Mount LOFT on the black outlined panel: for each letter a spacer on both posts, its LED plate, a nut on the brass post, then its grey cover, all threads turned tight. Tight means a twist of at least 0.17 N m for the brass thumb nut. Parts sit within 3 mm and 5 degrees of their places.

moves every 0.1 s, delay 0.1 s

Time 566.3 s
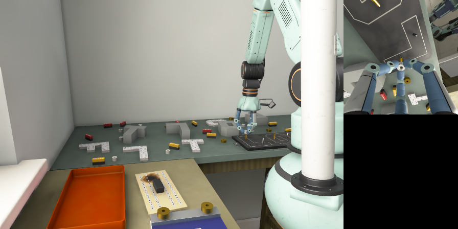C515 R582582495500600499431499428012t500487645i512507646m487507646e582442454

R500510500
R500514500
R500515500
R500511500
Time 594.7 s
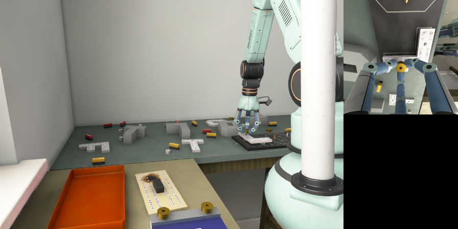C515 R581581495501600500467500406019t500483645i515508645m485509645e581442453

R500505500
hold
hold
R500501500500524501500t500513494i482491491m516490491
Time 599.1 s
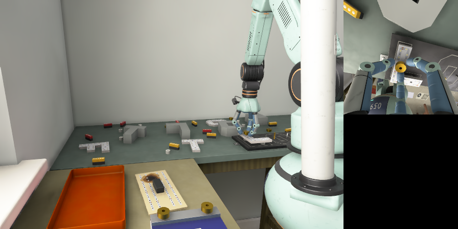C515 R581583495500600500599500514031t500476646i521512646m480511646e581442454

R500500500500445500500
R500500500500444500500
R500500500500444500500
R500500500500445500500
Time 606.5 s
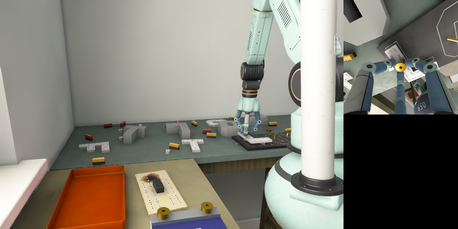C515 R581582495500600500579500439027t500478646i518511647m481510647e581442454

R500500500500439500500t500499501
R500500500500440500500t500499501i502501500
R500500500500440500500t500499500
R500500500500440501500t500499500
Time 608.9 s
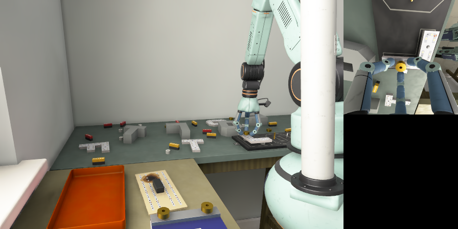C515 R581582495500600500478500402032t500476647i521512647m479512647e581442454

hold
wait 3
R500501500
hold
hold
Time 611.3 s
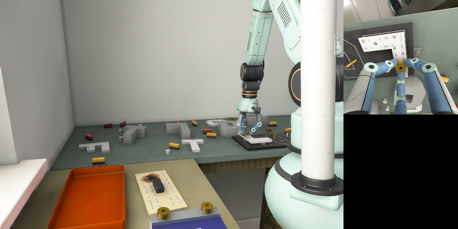C515 R581583495501600500421500561019t500483646i515508646m485509646e581443454

R500499500500559501500
R500499500500558500500
R500499500500558500500
R500499500500558500500
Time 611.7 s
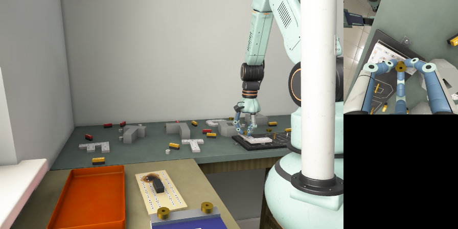C515 R581583495500600500496500600019t500483646i515508646m485509646e581443454

R500499500500559500500
R500499500500560500500
R500499500500559500500
R500499500500558500500
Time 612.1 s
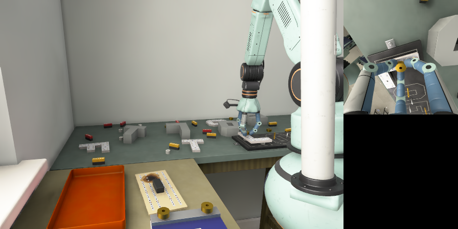C515 R581583495501600500575500566019t500483646i515508646m485509646e581443454

R500499500500558500500
R500499500500558500500
R500499500500559500500
R500499500501559500500
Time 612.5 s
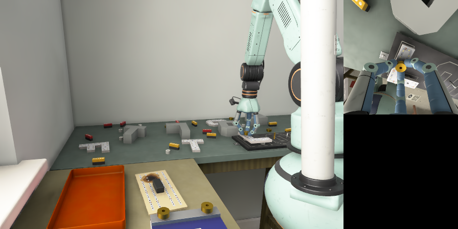C515 R581583495500600500599500485019t500483646i515508646m485509646e581443455

R500499500501558500500
R500499500500559500500
R500499500500559500500
R500499500500554500500
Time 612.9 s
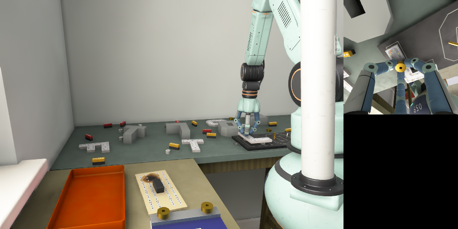C515 R581583495500600500552500415019t500483646i515508646m485509646e581443454

R500499500500533500500
R500499500500512500500
hold
hold
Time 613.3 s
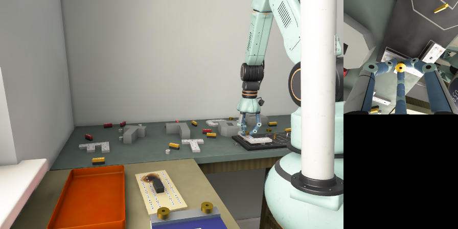C515 R581583495500600500514500401019t500483646i515508646m485509646e581443454

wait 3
R500498500
hold
hold
R500498500500496500500t500508497i490495495m509493495
R500498500500487500500t500503499i496498499m503498499
R500498500500468500500t500499500i501500500m499501500
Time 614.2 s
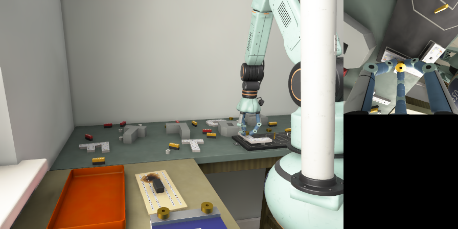C515 R581583495500600500519500402019t500482646i515509646m485508646e581442454

R500498500500451500500t500497500i503501500m498502500
R500499500500442500500t500495499i505502499m497503499
R500500500500440500500t500495500i505502500m496503500
R500500500500440500500
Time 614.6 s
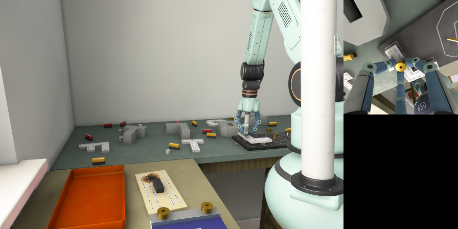C515 R581582495500600500580500439027t500478646i519511646m482511646e581442454

R500500500500440500500i501501500
R500500500500440500500
R500500500500439500500
R500500500500440500500
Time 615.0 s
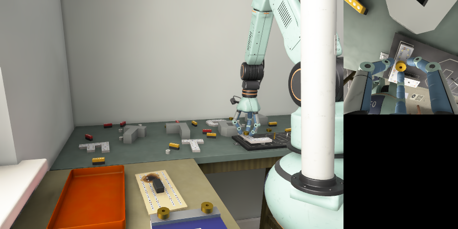C515 R581582495500600500597500524032t500476647i521512646m479512647e581442454

R500500500500440500500
R500500500500439500500
R500500500500439500500
R500500500500439500500
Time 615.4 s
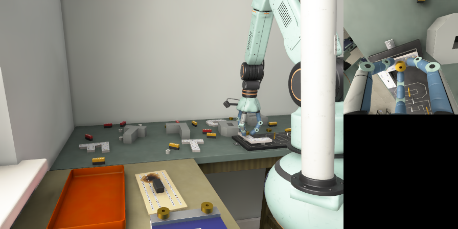C515 R581582495500600500541500591032t500476647i521512646m479512647e581442454

R500500500500440500500
R500500500500441500500
R500500500500440500500
R500500500500441500500
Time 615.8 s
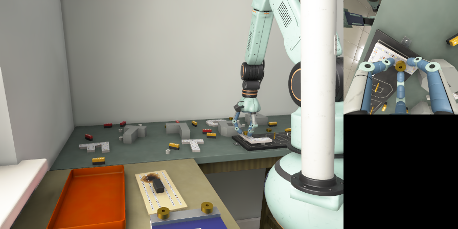C515 R581582495500600500454500589032t500476647i521512646m479512647e581442454

R500500500500440500500
R500500500500440500500
R500500500500441499500
R500500500500440499500
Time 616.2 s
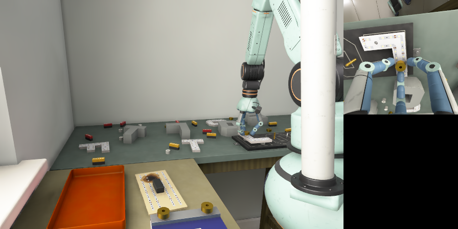C515 R581582495500600500402500519032t500476647i521512646m479512647e581442454

R500500500500440500500
R500500500500441500500
R500500500500441500500
R500500500500440500500
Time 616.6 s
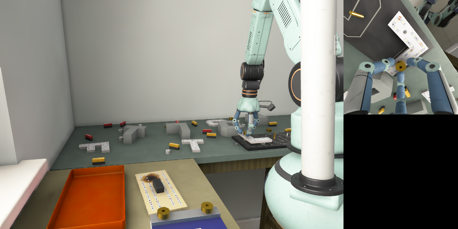C515 R581582495500600500423500436032t500476647i521512646m479512647e581442454

R500500500500443500500
R500500500500466500500
R500500500500487500500
hold
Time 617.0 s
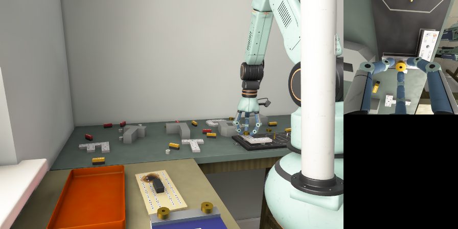C515 R581582495500600500478500402032t500476647i521512646m479512647e581442454

hold
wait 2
R500501500
hold
hold
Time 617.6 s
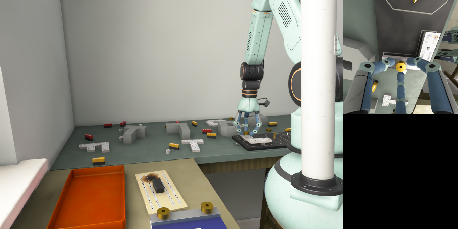C515 R581582495500600500479500402032t500476647i521512646m479512647e581442454

hold
Rt500505500i496498500m504497500
R500500500500501500500
R500501500500503500500t500505500i496498500m505497500
R500501500500506500500t500505500i496497500m505497500
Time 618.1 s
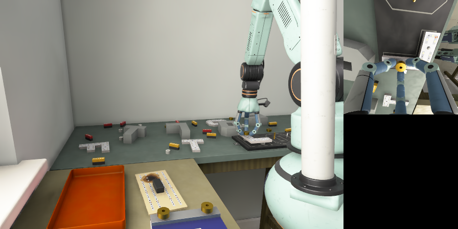C515 R581583495500600500477500403024t500481647i517510646m483510647e581443454

R500500500500514500500t500505500i496497500m505497500
R500500500500525500500t500502499i498499499m503499499
R500500500500539500500t500505497i492496496m508495495
R500500500500551500500t500509495i487494493m512492492
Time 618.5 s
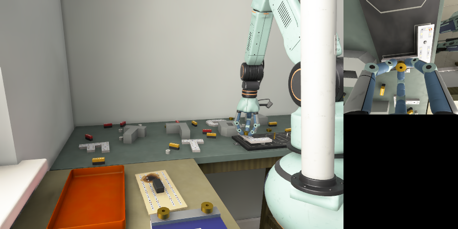C515 R581583495500600500443500418021t500482647i517509647m485509647e581443454

R500500500500556500500t500511495i486493492m513491492
R500500500500558500500
R500499500500557500500
R500499500500557500500i487494493
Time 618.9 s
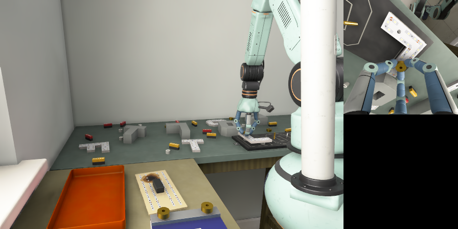C515 R581583495500600500401500489019t500482646i516509646m485509646e581443454

R500499500500557500500
R500499500500558500500
R500499500500558500500
R500499500500558500500
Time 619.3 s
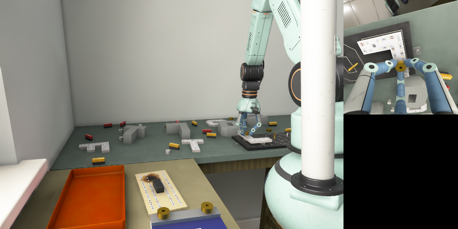C515 R581583495501600500426500567019t500482646i516509646m485508646e581443455

R500499500500558500500
R500499500500557500500
R500499500500558500500
R500499500500557500500
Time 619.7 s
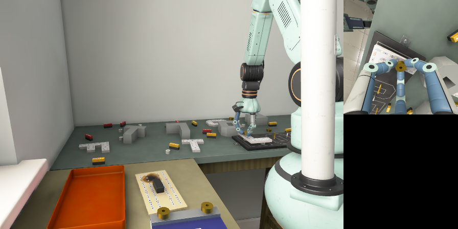C515 R581583495501600500503500600019t500482646i516509646m485508646e581443455

R500499500501558500500
R499499500501558500500
R499499500500556500500
R500499500500558500500
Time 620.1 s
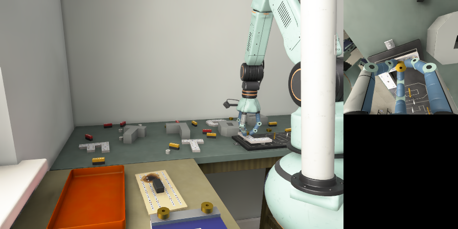C515 R581583495501600500577500563019t500483646i515509646m485509646e581443455

R500499500500558500500
R500499500500558500500
R500499500500557500500
R500499500501557500500
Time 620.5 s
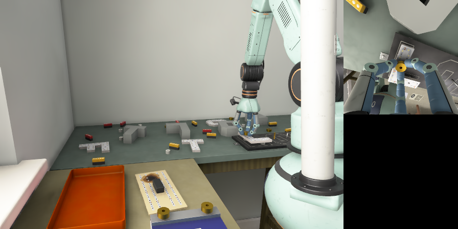C515 R581583495500600500599500483019t500483646i515509646m485509646e581443455

R500499500501558500500
R500499500500554500500
R500499500500533500500
R500499500500512500500
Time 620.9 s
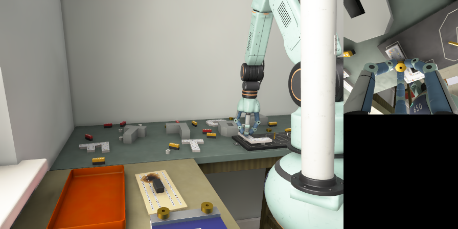C515 R581583495500600500563500422019t500483646i515509646m485509646e581443455

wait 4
R500498500
hold
hold
R500498500500515500500
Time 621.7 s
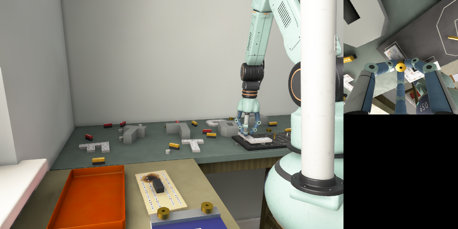C515 R581583495500600500562500421019t500483646i515509646m485509646e581443454

R500498500500529500500
R500498500500535500500
R500498500500532500500
R500498500500521500500i487494494m512491493
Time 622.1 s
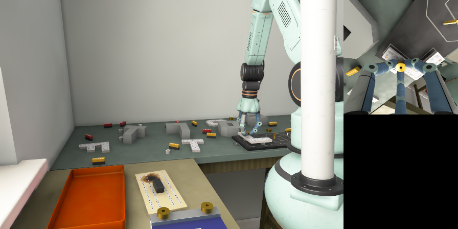C515 R581583495500600500526500403019t500483646i515509646m485509646e581443454

hold
hold
hold
hold
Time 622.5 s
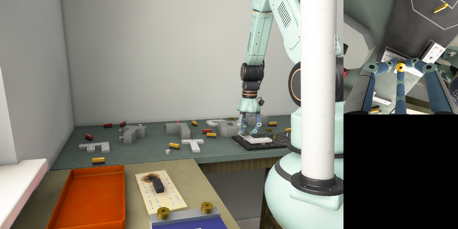C515 R581583495500600500514500401019t500483646i515509646m485508646e581443454

hold
R500497500
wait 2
R500498500500495500500t500508496i490495495m510494495
R500498500500487500500t500503499i497498499m503498499
R500497500500469500500t500499500i501500500m499501500
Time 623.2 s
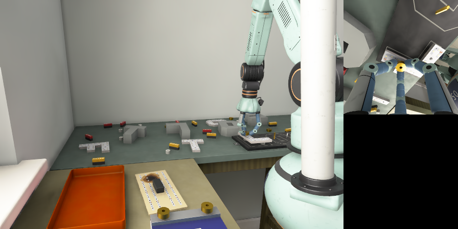C515 R581583495500600500523500403020t500483646i515510647m484508647e581442454

R500498500500451500500t500497500i503501500m498502500
R500499500500443500500t500495500i505502500m496503500
R500500500500440500500t500494500i505502500m496504500
R500500500500439500500t500496500i503501500
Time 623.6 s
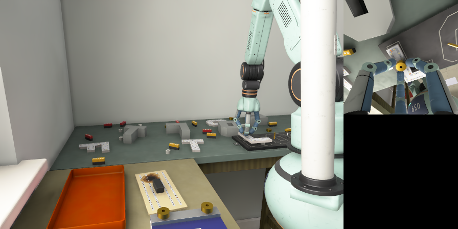C515 R581582495500600500586500449030t500477647i520512647m480511647e581442454

R500500499500440500500m499501500
R500500499500440500500
R500500500500439500500
R500500500500441500500
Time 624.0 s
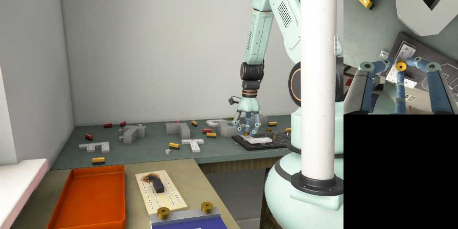C515 R581582495500600500594500535033t500476647i521512647m479512647e581442454

R500500500500440500500
R500500500500440500500
R500500500500439500500
R500500500500439500500
